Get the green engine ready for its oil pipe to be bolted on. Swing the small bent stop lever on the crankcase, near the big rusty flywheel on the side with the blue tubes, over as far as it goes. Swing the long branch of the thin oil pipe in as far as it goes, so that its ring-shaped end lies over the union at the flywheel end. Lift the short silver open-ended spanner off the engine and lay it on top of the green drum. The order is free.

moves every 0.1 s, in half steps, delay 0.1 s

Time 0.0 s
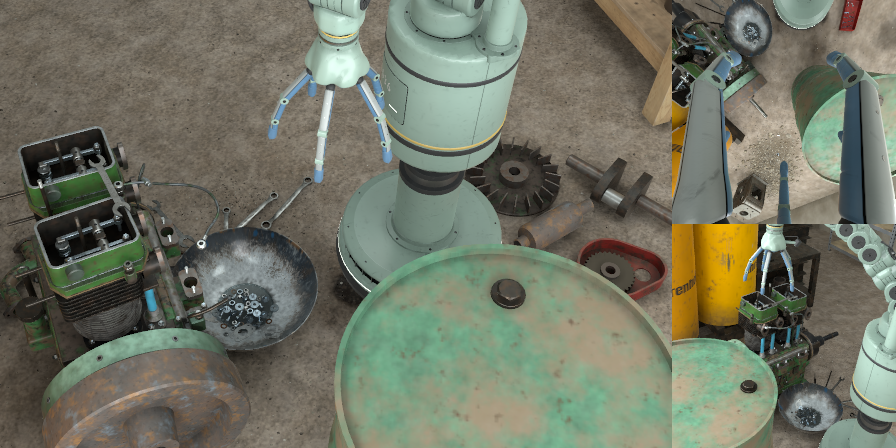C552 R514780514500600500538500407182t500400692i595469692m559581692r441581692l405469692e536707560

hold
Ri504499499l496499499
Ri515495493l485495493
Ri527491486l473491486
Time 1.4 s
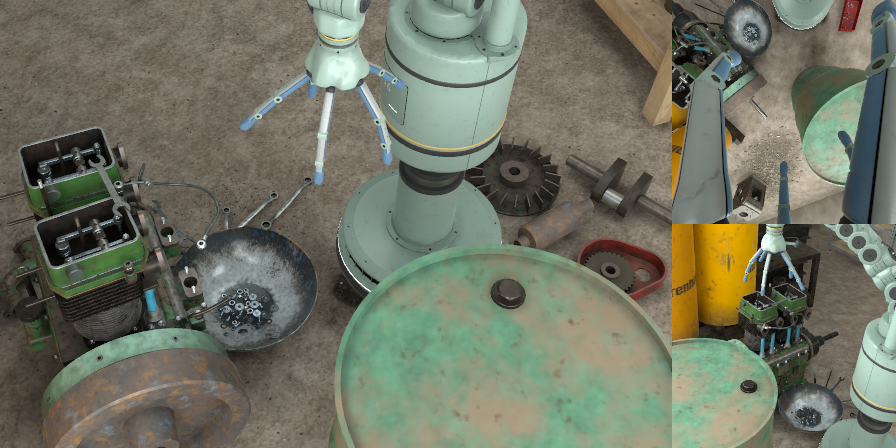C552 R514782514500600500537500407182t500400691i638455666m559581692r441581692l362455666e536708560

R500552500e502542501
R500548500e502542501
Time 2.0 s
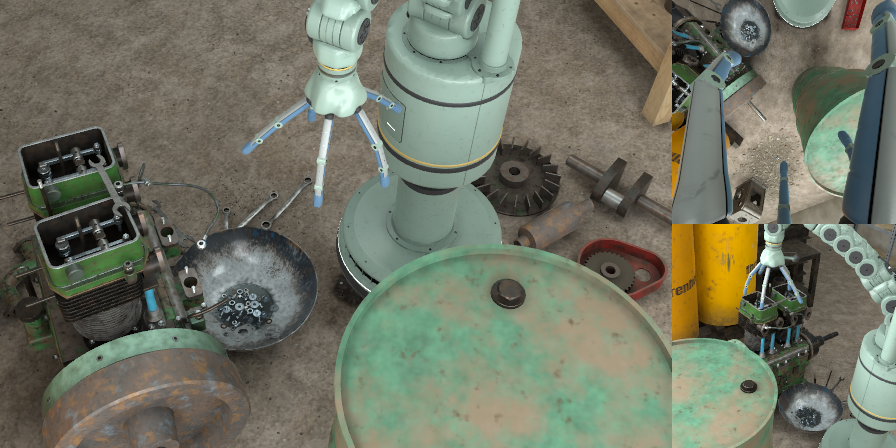C552 R514795514500600500537500407182t500400691i638455665m559581692r441581692l362455666e536722560

hold
hold
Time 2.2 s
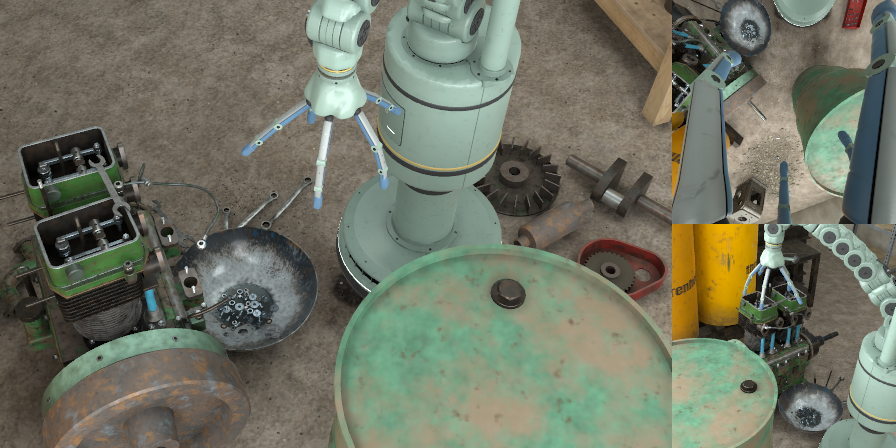C552 R514796514500600500537500407182t500400691i638455665m559581692r441581692l362455666e536724560

hold
R494518515499502502500
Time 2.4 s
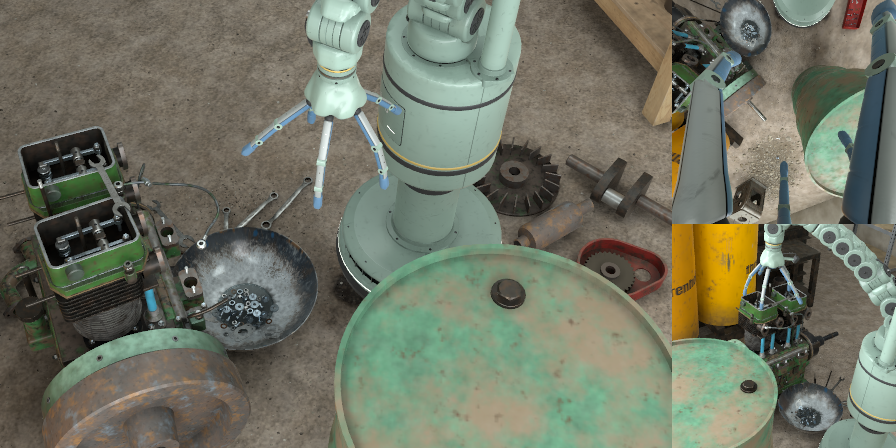C552 R514796514500600500537500407182t500400691i638455665m559581692r441581692l362455666e536724559

R485534531499504502500
R475546547497506503500
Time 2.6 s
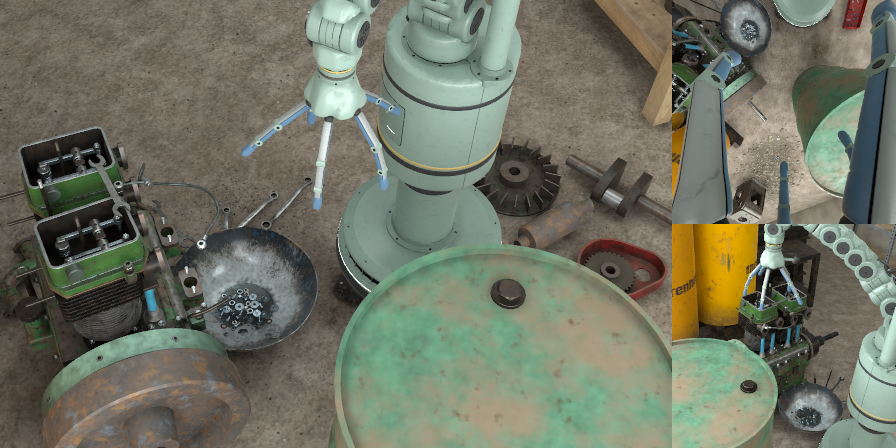C552 R514797514500600500537500407182t500400691i638455665m559581692r441581692l362455665e536723561

R469556554497508505500
R469562562497508505500
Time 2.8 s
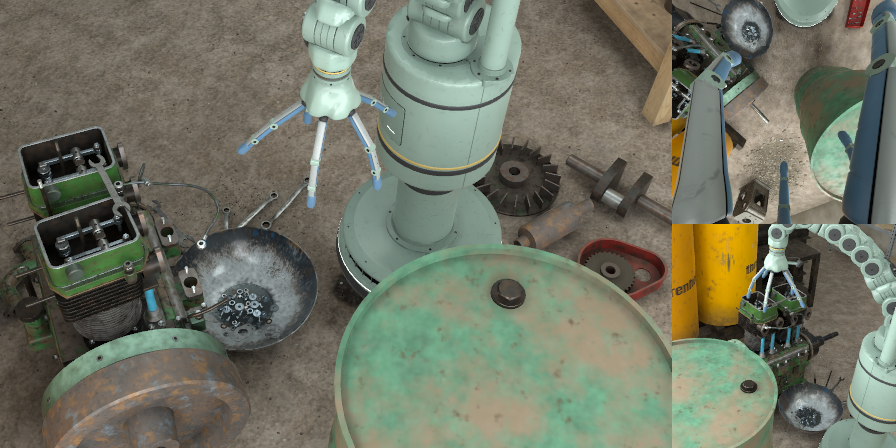C552 R511803520499600499535500406182t500400691i638455665m559581692r441581692l362455665e537721565

R468568566497508505500
R466568567496510507500
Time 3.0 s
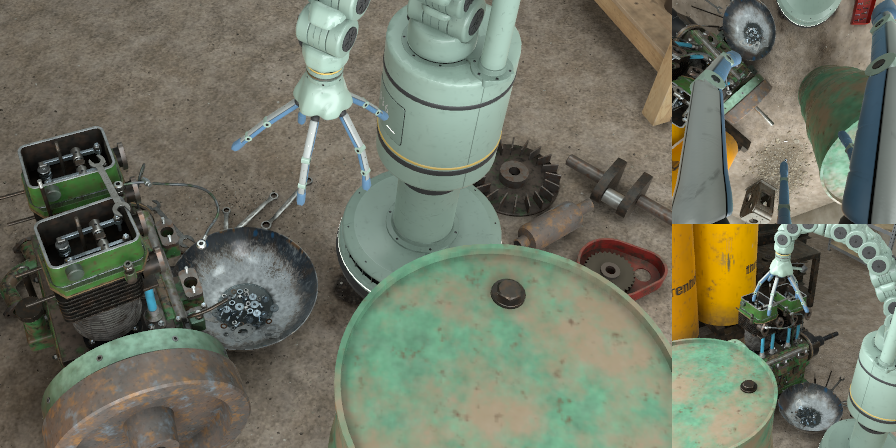C552 R508810527497600498532499405182t500400691i638455665m559581692r441581692l362455665e537720571

R465570569496510507500
R466570567497510505500
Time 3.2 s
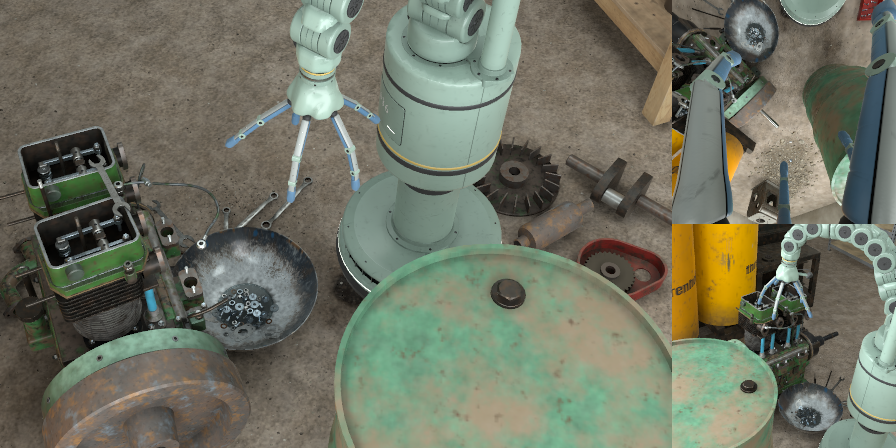C552 R504818534495600497529498404182t500400691i638455665m559581692r441581692l362455665e536720576

R464570567498510506500e487518527
R464570567498508508500
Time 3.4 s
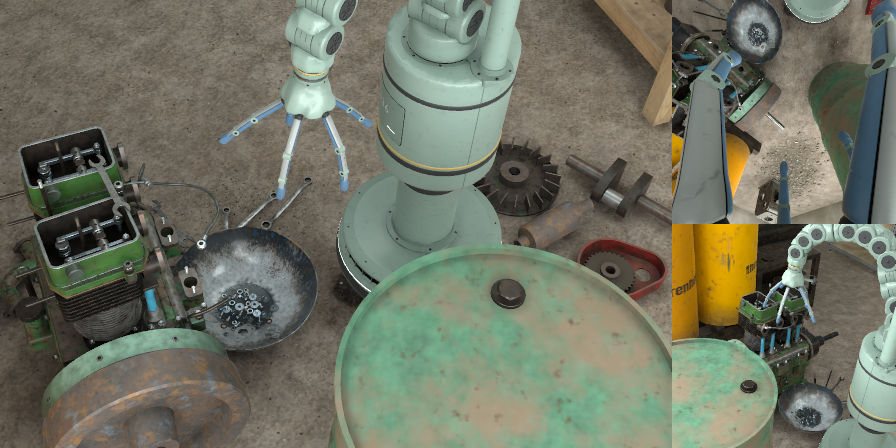C552 R500826541493600495525497403182t500400691i638455665m559581692r441581692l362455665e534721580

R465570569498508508500
R465570569497510505500
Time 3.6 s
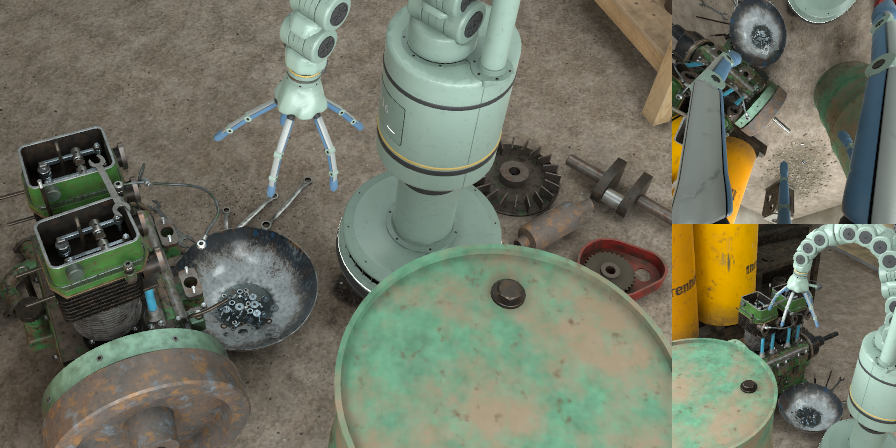C552 R496834548490599494522497403182t500400691i638455665m559581692r441581692l362455665e532724583

R466570567497510505500
R466570567498510508500
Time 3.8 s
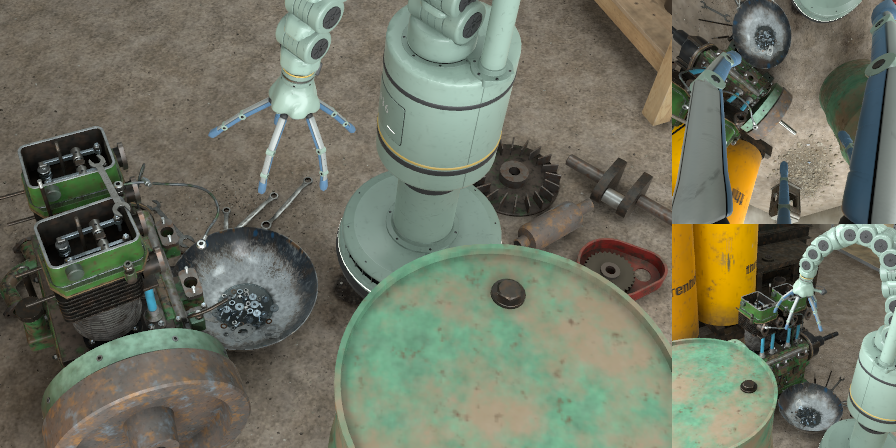C552 R492842556489599493519496402182t500400691i638455665m559581692r441581692l362455665e528727586

R465572569498510508500
R464570567498510508500
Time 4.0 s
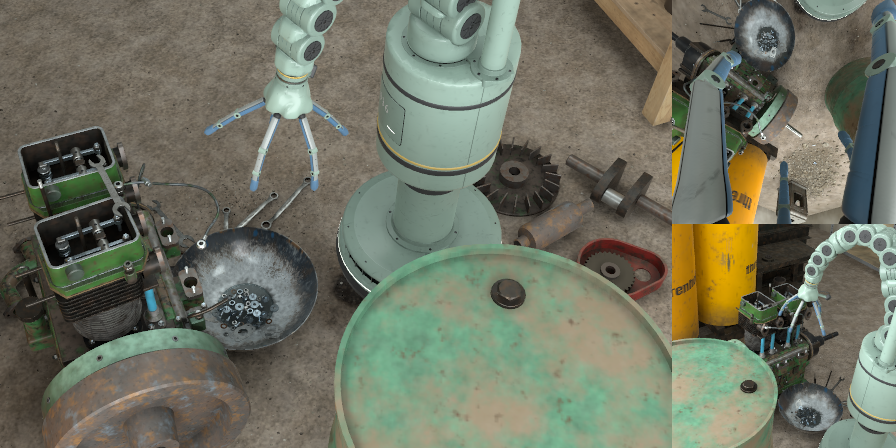C552 R488849563486599493516495401182t500400691i638455665m559581692r441581692l362455665e524730589

R467572570498508506500
R468572568498508506500
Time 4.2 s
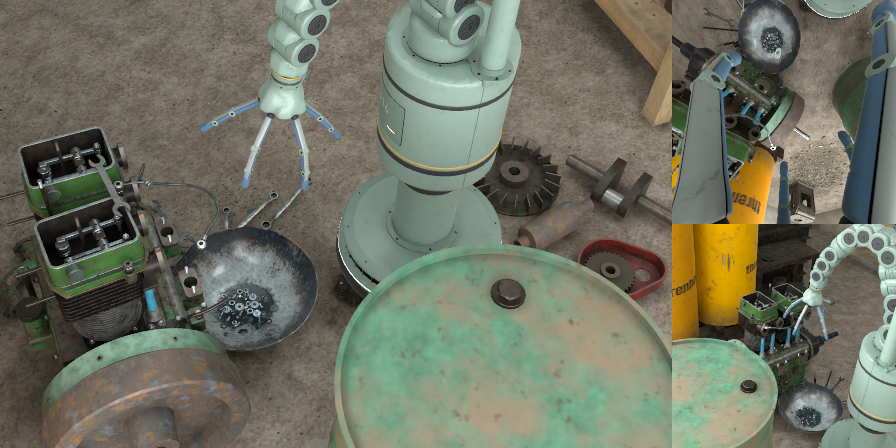C552 R484857570484598492512494401182t500400691i638455665m559581692r441581692l362455665e519735593

R465574569497510505500
R465572569496510507500
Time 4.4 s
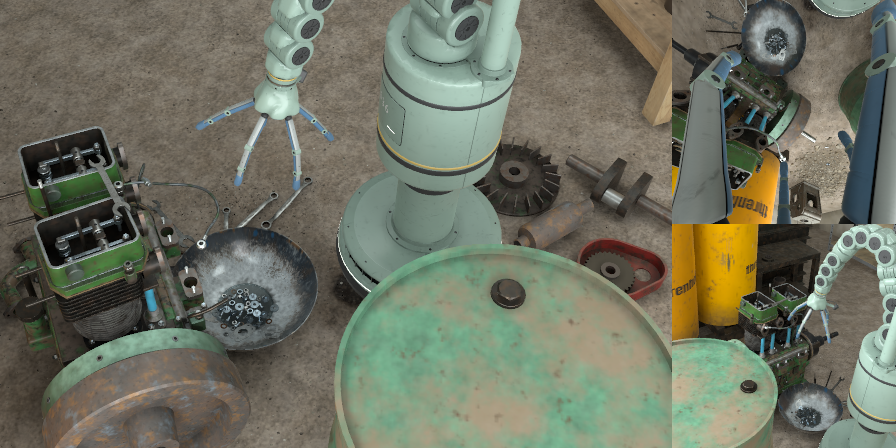C552 R480865578482598491509493401182t500400691i638455665m559581692r441581692l362455665e513740596

R464572567498510508500
R462572548498508508500
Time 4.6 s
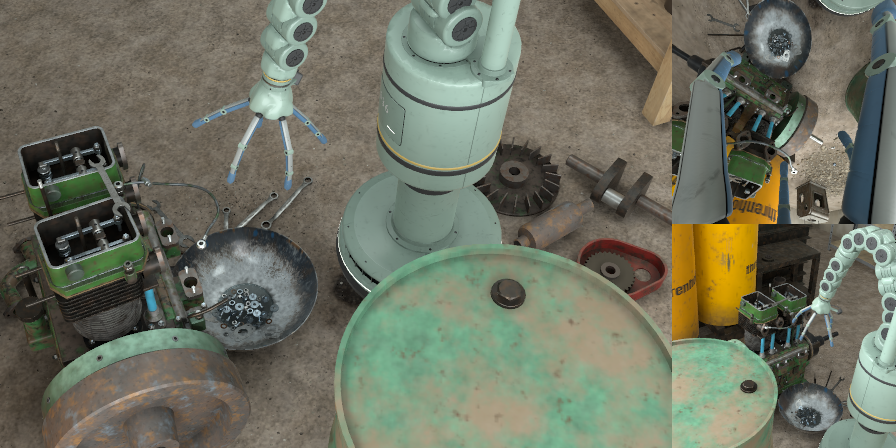C552 R476873585480598490506491401182t500400691i638455665m559581692r441581692l362455665e507746601

R460570525498506506500
R462552496
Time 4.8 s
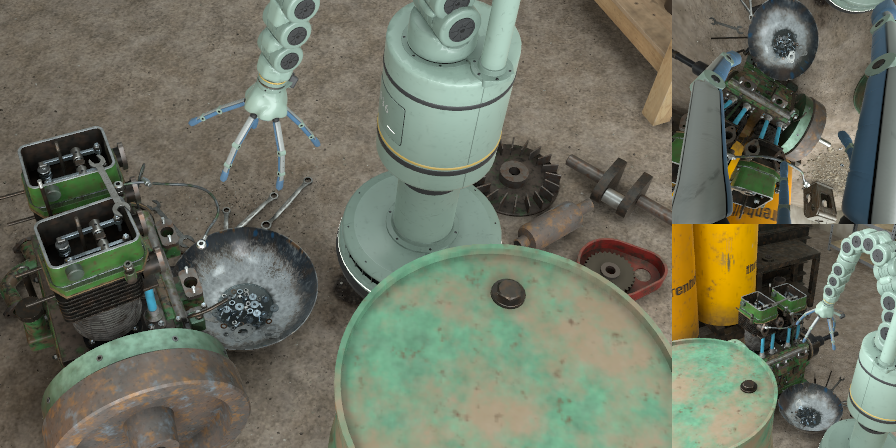C552 R473879590478597490503491400182t500400691i638455665m559581692r441581692l362455665e501753604

R466530472501502502500
R472512457
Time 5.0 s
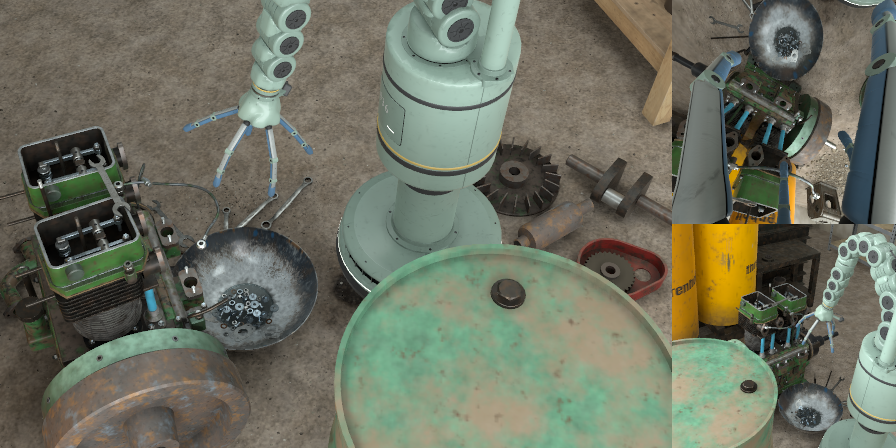C552 R469886592477597490502490401182t500400691i638455665m559581692r441581692l362455665e496759603

R481504456
R481500456
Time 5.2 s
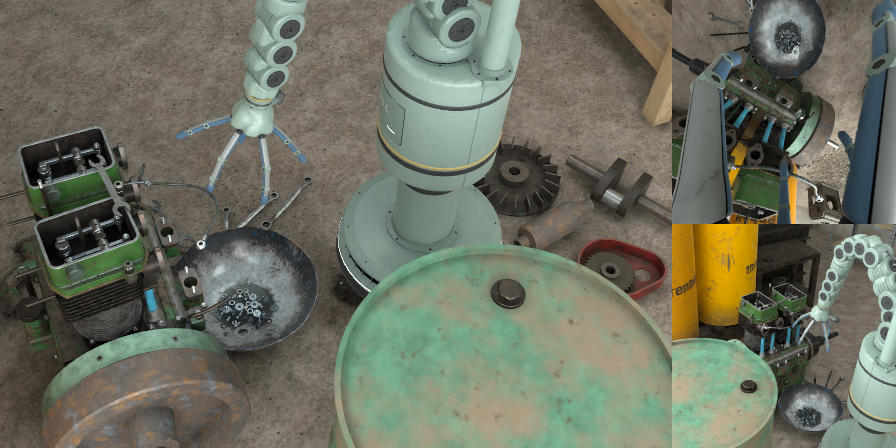C552 R465888588477597490501490400182t500400691i638455665m559581692r441581692l362455665e495761599

R479500455
R478500457r498502499
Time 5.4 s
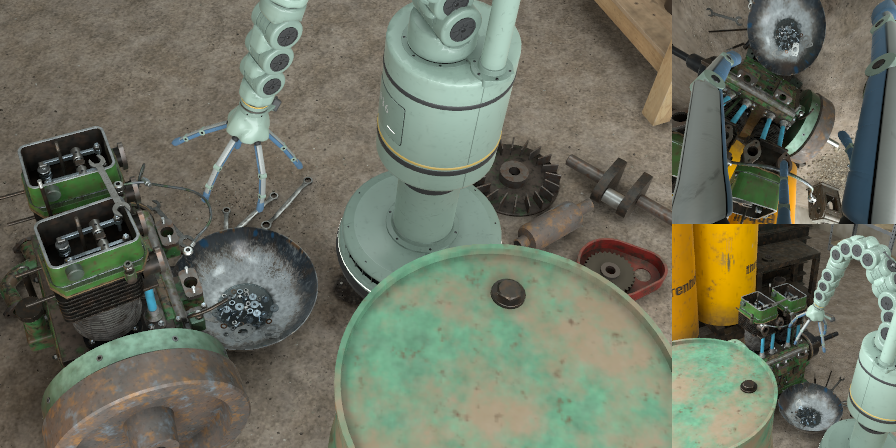C552 R463889582477597491501491400182t500400691i638455665m559581692r442579692l362455665e495762595

R473500460
R469500463r498503499
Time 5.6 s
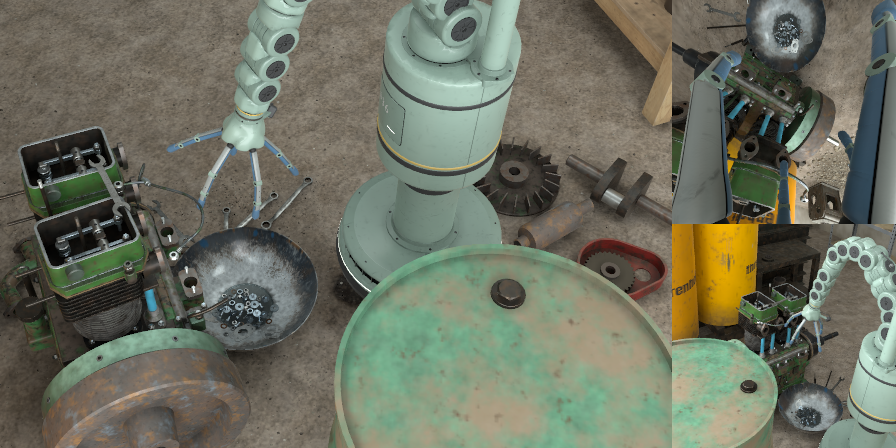C552 R461889577477597491501491400182t500400691i638455665m559581692r442580692l362455665e495763591

R468500465
R467500467
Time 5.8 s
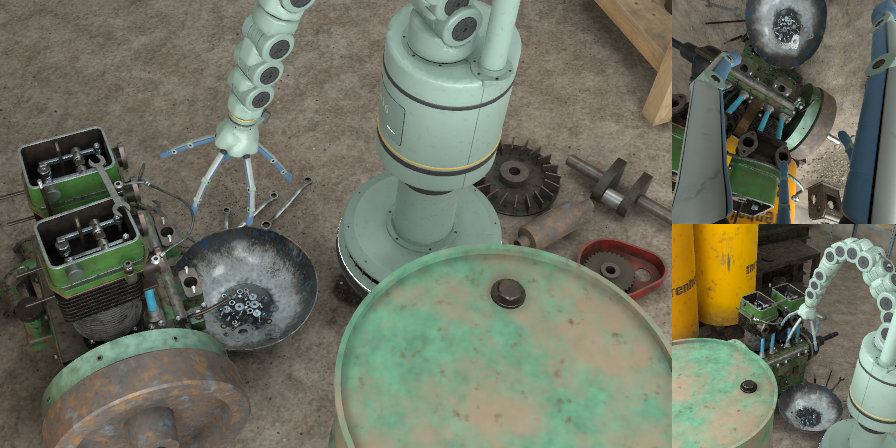C552 R457889573477597491501491400182t500400691i638455665m559581692r442580692l362455665e494764589

R470500473
R477498484r499502499
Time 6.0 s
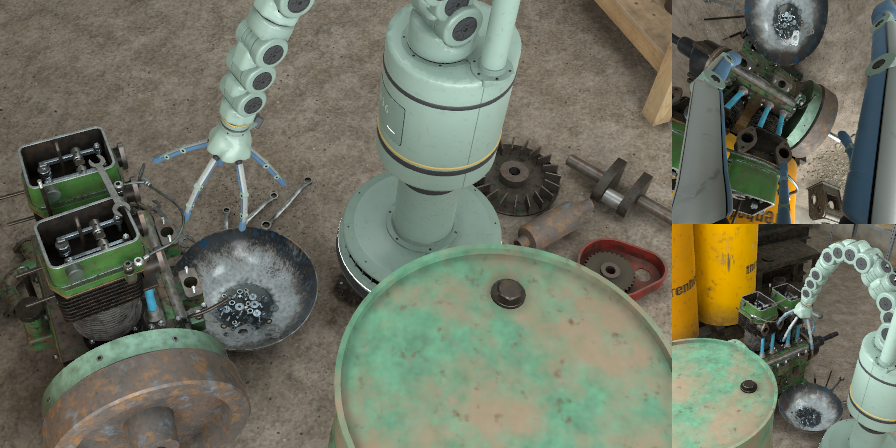C552 R454889569477597491501491400182t500400691i638455665m559581692r441581692l362455665e493765587

hold
hold
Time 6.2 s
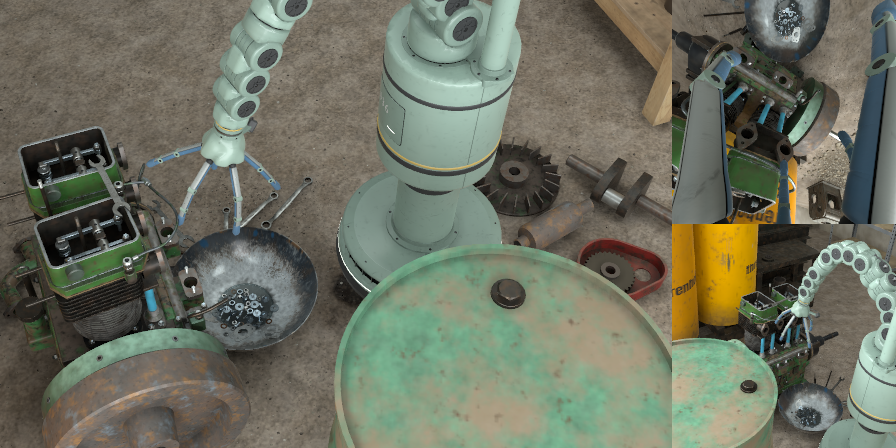C552 R452889567477597491502491400182t500400691i638455665m559581692r443578693l362455665e492766586

Rr496506497
R500500500r495507496
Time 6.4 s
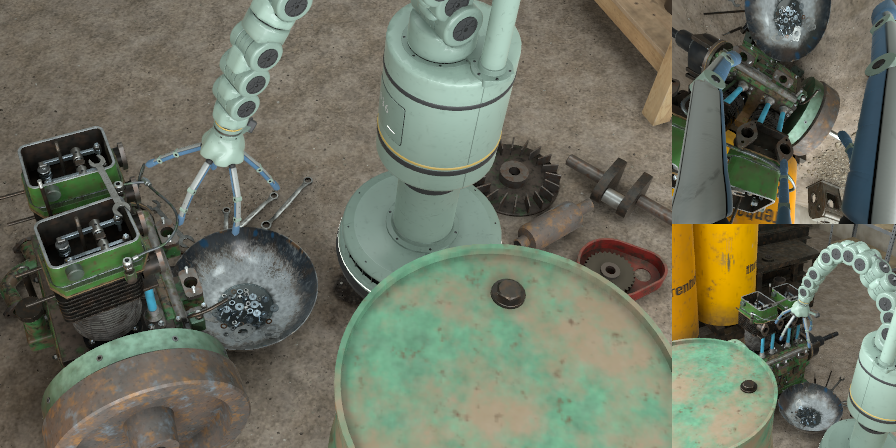C552 R451889567476597491502491400182t500400691i638455665m559581692r444578693l362455665e492766586

R517500505r494508496
R540504513
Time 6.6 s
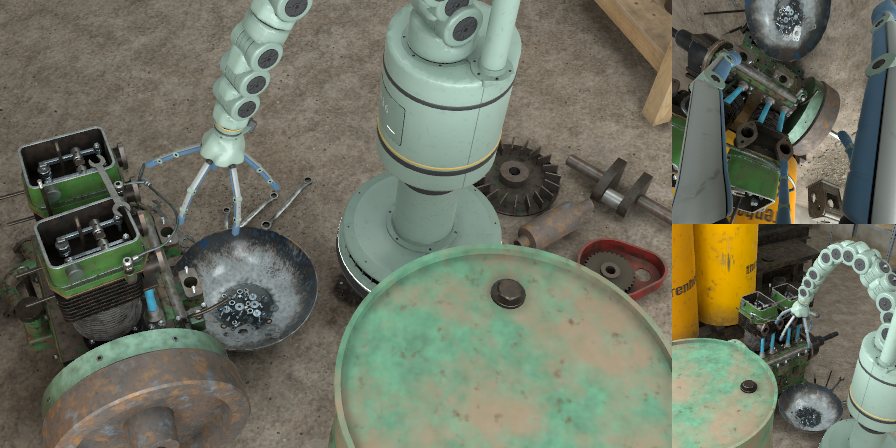C552 R452889567476597491502491400182t500400691i638455665m559581692r443579692l362455665e492766586

R560524516500496500500
R565548513501490502500r502498501
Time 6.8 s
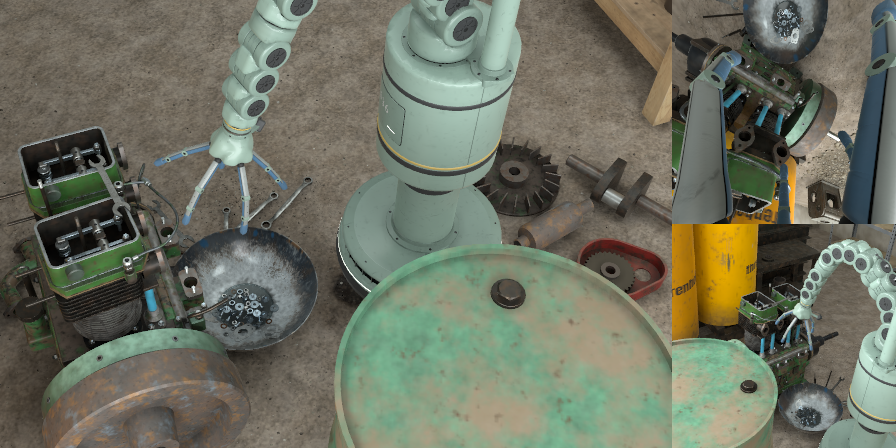C552 R456889568476597491502491400182t500400691i638455665m559581692r439585690l362455665e494765586

R552578506503484503500r503496502
R526596495505480503500
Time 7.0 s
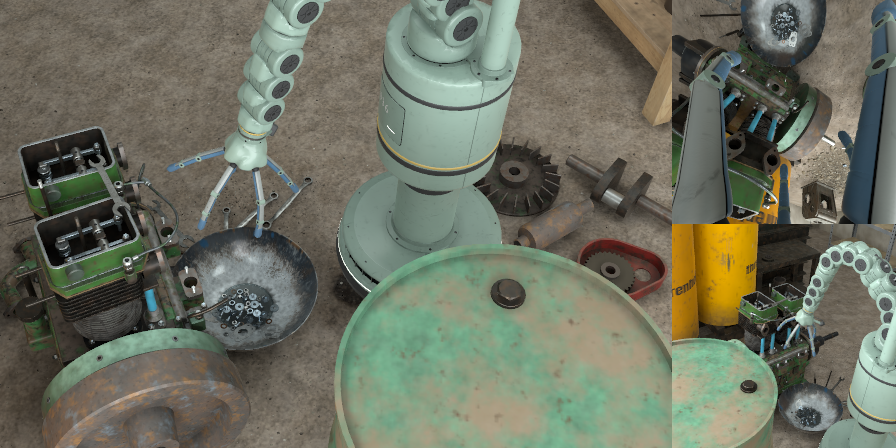C552 R464896570475596490507492401182t500400691i638455665m559581692r439584690l362455665e496768584

R506606487505478503500
R500606484505476505500
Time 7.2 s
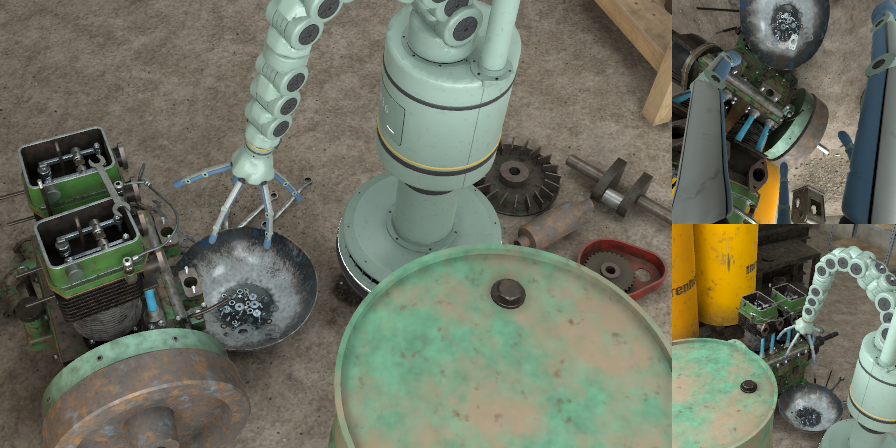C552 R465904569475596490513493401182t500400691i638455665m559581692r441582691l362455665e496777580

R498590483505480505500
R496566482503484505500
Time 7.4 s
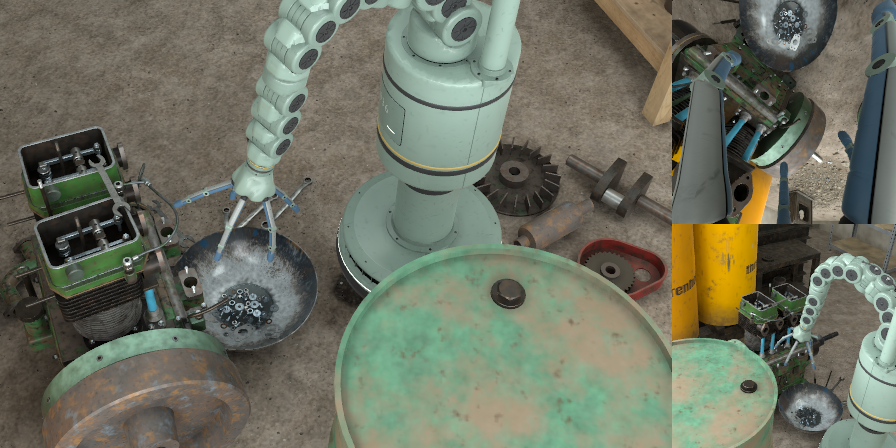C552 R465918567474596490523496403182t500400691i638455665m559581692r441581691l362455665e495789577

R494554484501486504500e501556498
R492552483501486504500e496558507
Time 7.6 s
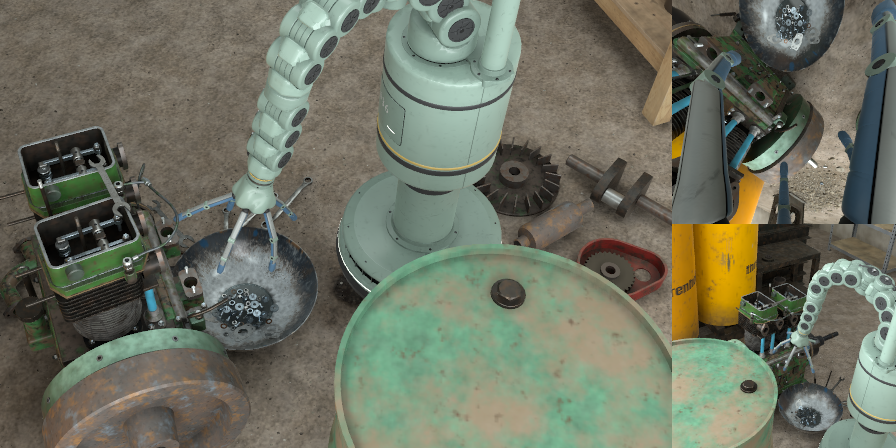C552 R465925565473596490529498404182t500400691i638455665m559581692r441581691l362455665e497796574

R494552482501488502500e486554505
R492550477499488502500
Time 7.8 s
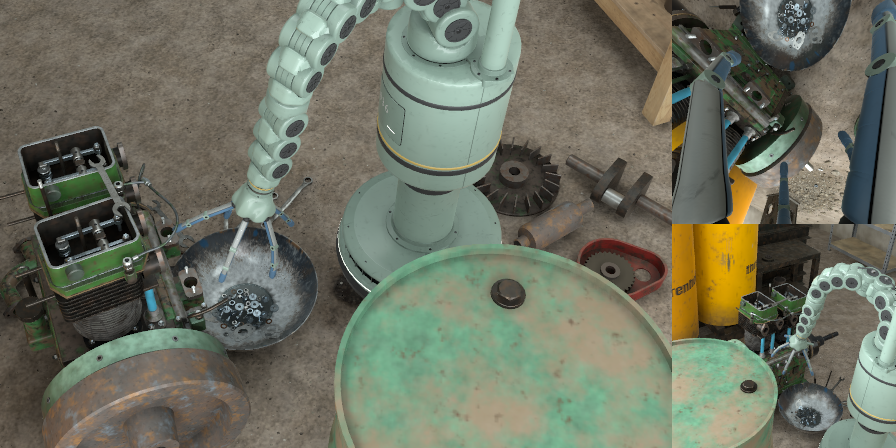C552 R464930564473596490533500406182t500400691i638455665m559581692r441581691l362455665e497802575

R491554479501488502500
R488550484501488504500
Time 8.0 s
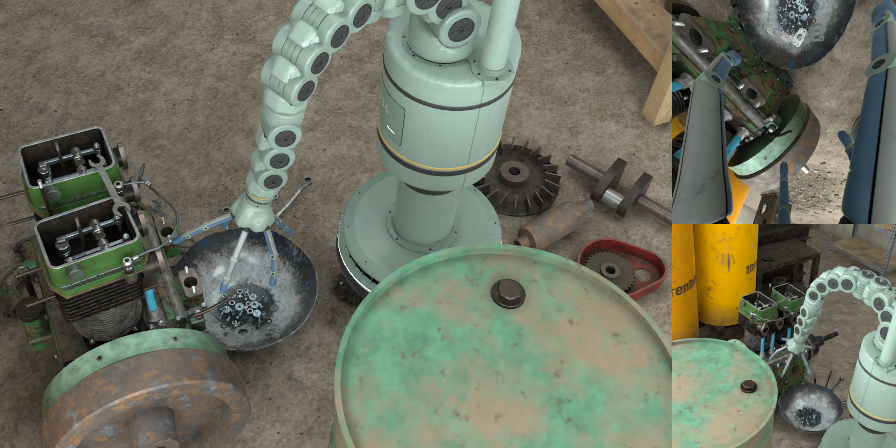C552 R463936561473596489537500407182t500400691i638455665m559581692r441581691l362455665e494807575

R489560487501490504500
R486568490501492504500
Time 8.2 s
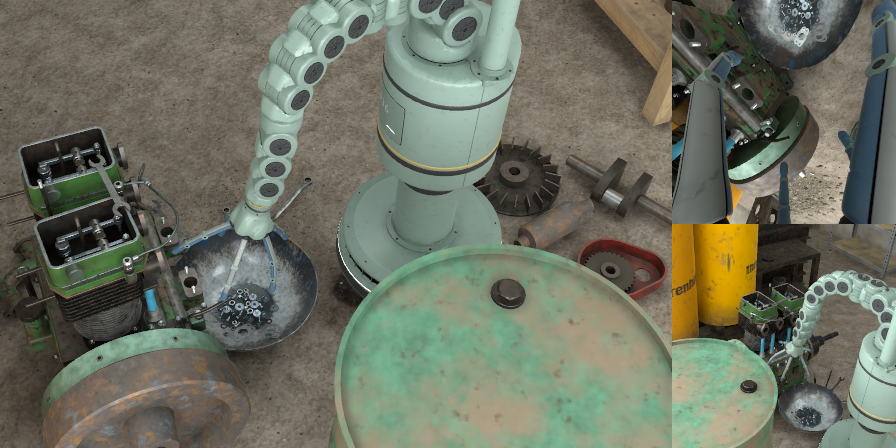C552 R462942560473595489541501409182t500400691i638455665m559581692r441581691l362455665e492813574

R487564503
R484546512
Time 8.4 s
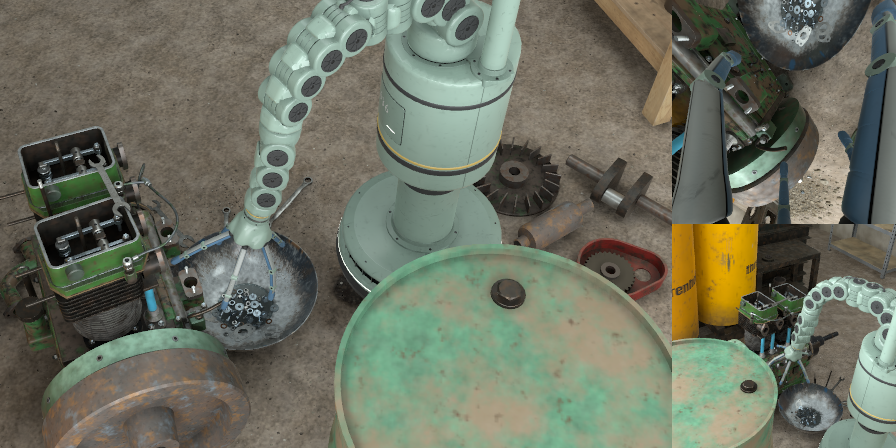C552 R461949560472595489544502410182t500400691i638455665m559581692r441581691l362455665e492821574

R488528522
R491510527
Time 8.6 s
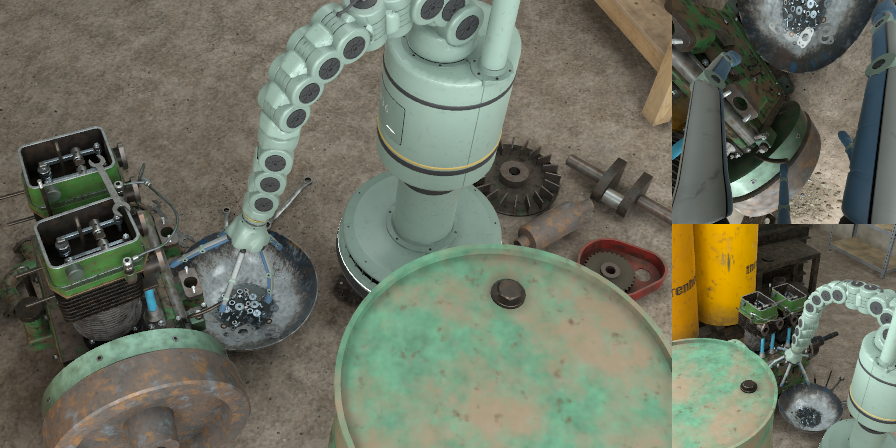C552 R460954562472595489544502410182t500400691i638455665m559581692r441581691l362455665e491826576

R490500530
R488498530
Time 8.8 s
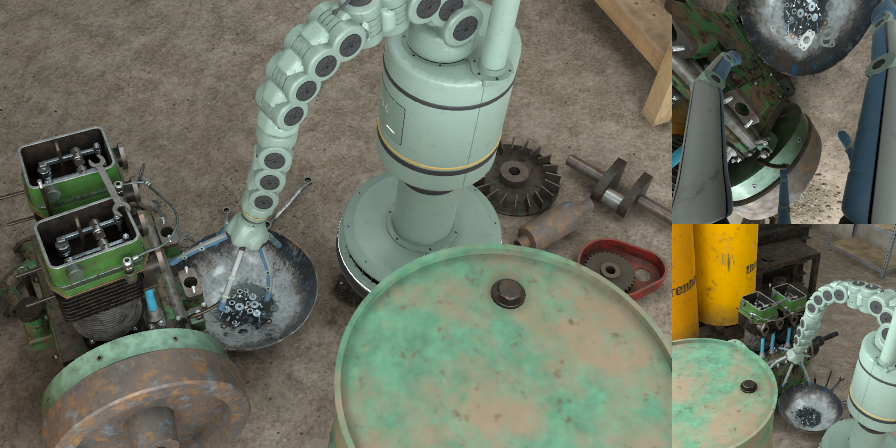C552 R459954565472595489544503410182t500400691i638455665m559581692r439584690l362455665e490828578

R486498529r503496502
R482498528
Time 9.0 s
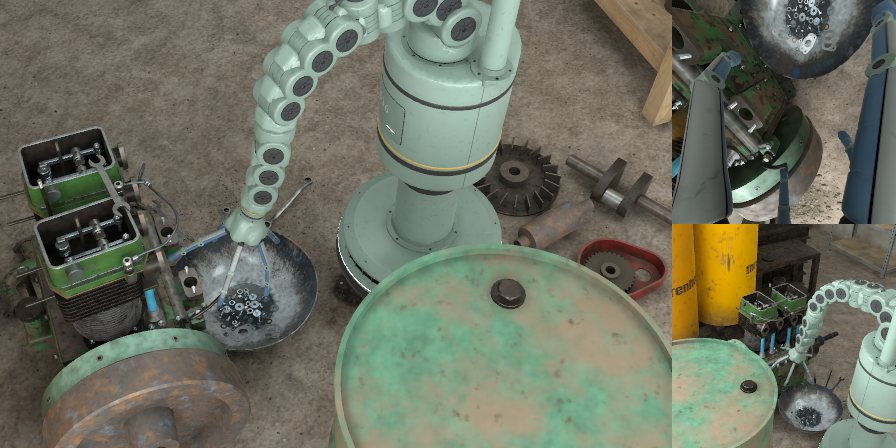C552 R458954568471595489544503410182t500400691i638455665m559581692r439584690l362455665e488828581

R478500527r504495503
R477500525
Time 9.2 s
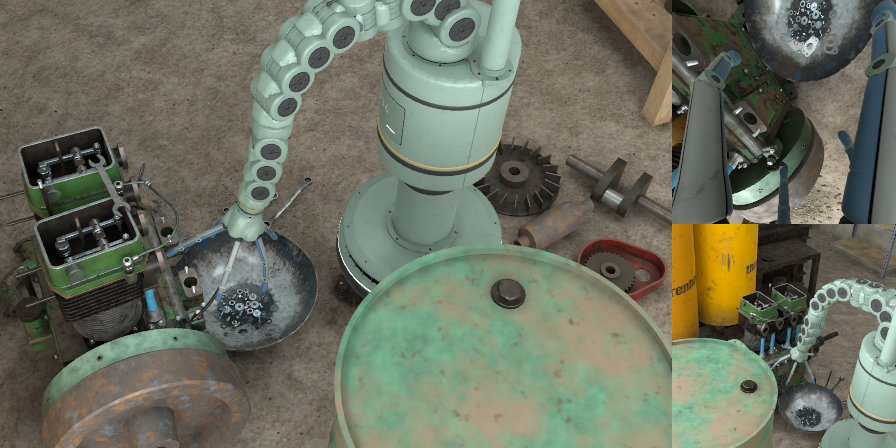C552 R457954570471595489544503410182t500400691i638455665m559581692r439584690l362455665e487828584

R483498516r504495502
R490498508
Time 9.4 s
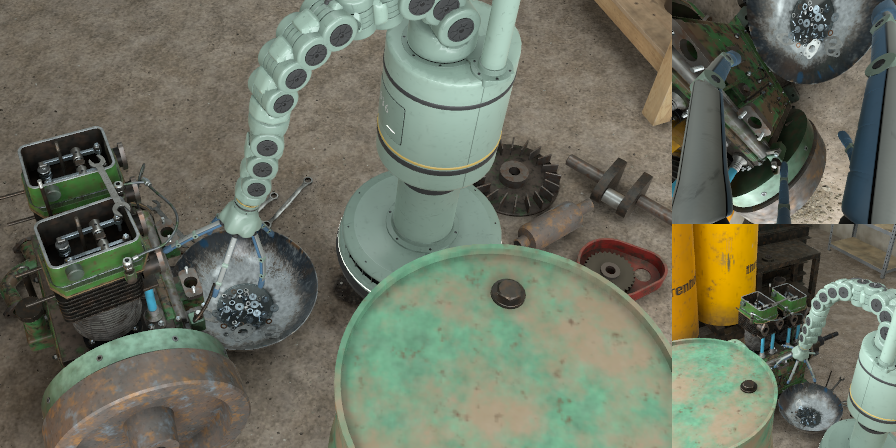C552 R454954573472595488544502410182t500400691i638455665m559581692r441581692l362455665e485828587

hold
hold
R514484493500500500500t500502500m499499500r503496501
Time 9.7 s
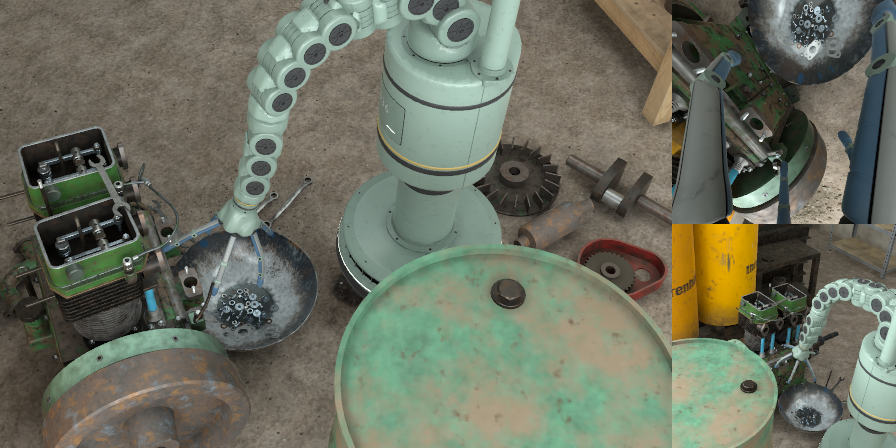C552 R454954573472595488545502411182t500400691i638455665m559581692r441581692l362455665e485828588

R531468492499498502500t500508500m496494500r505494500
R542444499503488505500t500512500m493491500r506492499
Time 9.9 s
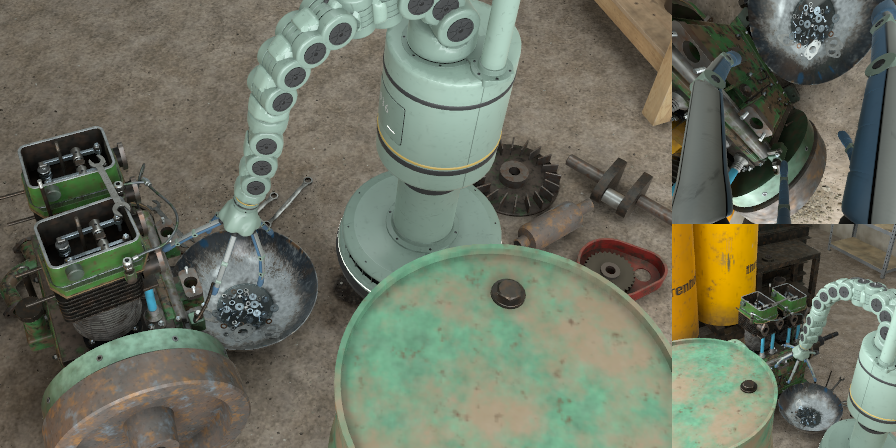C552 R455953573471595488545503411182t500400691i638455665m558580692r443578692l362455665e485827588

R541422511506476508500t500510500m493491500r506492499
R535410517510470511500t500507500m494491500r506491500e555418471
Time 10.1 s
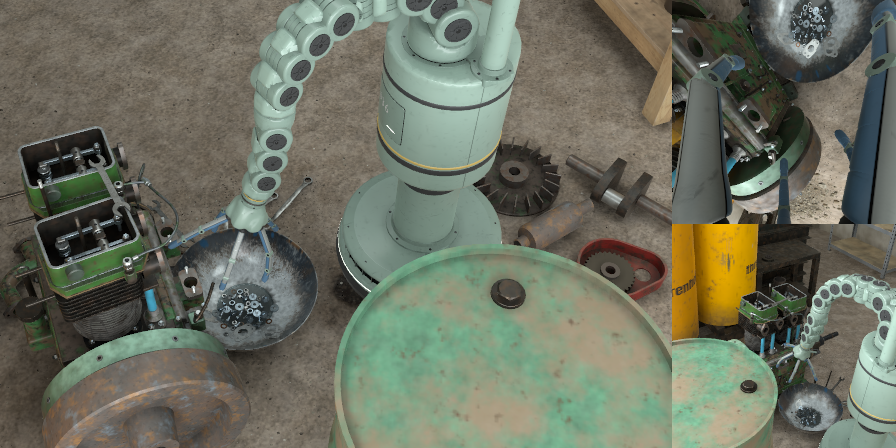C552 R459947572470595488549504413170t500409692i638455665m554574692r447573692l362455665e488821586

R529412522512468509500t500505500m494491500r507490500e557420463
R523412516511468511500t500506500m494491500r507490500e552422460
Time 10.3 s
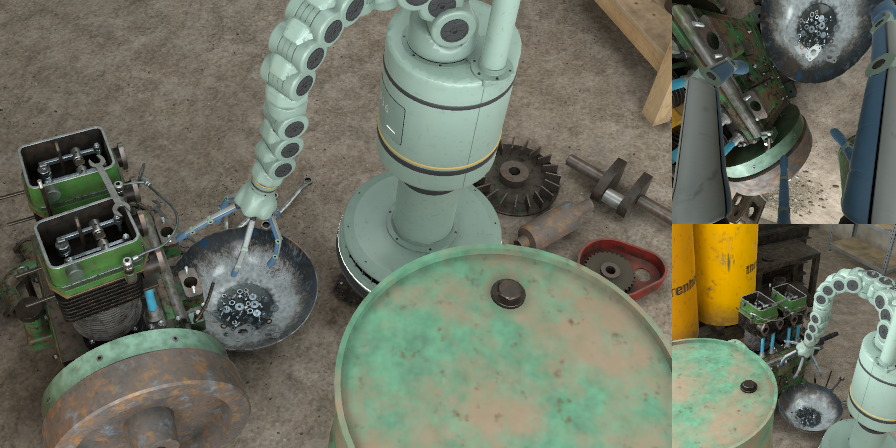C552 R463937575467593487558509419156t500414692i638455665m550568692r451567692l362455665e494812583

R515410514513470512500t500507500m494491500r507491500e550428461
R504410507513470512500t500508500m494491500r507490500
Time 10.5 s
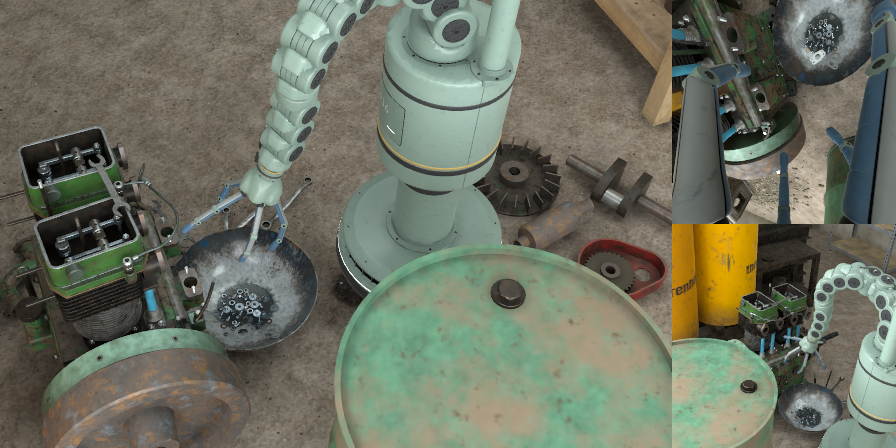C552 R465928577465593486567514427143t500418692i638455665m545562692r456560692l362455665e500804580

R498412506515470514500t500508500m494491500r507490500
R495416505515470514500t500508500m493491500r507490500
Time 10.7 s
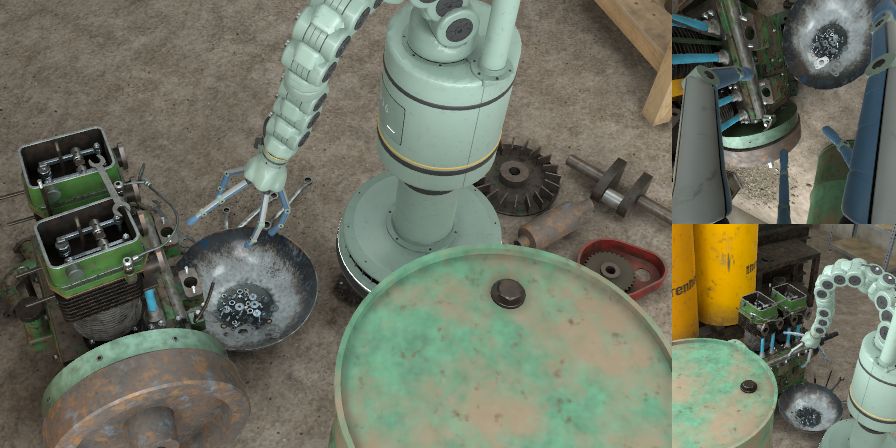C552 R466918578462591486574521436129t500424692i638455665m541556692r461554692l362455665e504796577

R489414501515470514500t500509500m493491500r507490500
R488416505515470514500t500509500m493491500r507490500
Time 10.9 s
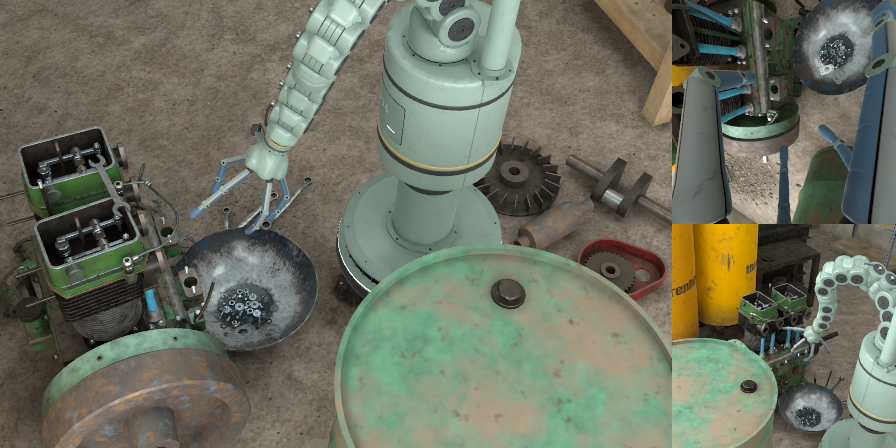C552 R466911578459590485578526443119t500428692i638455665m538552692r464549692l362455665e510789575

R487414503514470516500t500510500m493491500r507490500
R486416505515470514500t500510500m493490500r507490500
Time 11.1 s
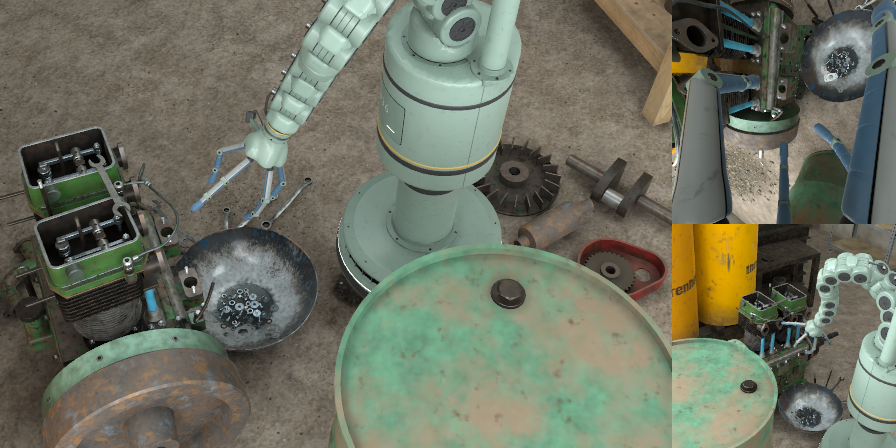C552 R464899579456588485583534457101t500436692i638455665m532544692r470541692l362455665e514783574

R485418502513470514500t500509500m493490500r507490500
R479420501512470518500t500510500m493490500r507490500
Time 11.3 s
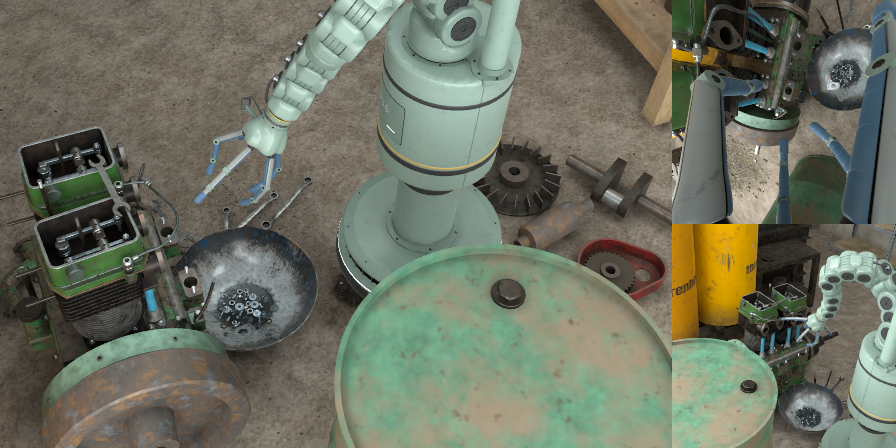C552 R462890580453587484586541468086t500443692i638455665m528538692r475535692l362455665e519777574

R477426500512470518500t500512500m493490500r507490500
R469432498513470520500t500512500m493490500r507490500e530476506
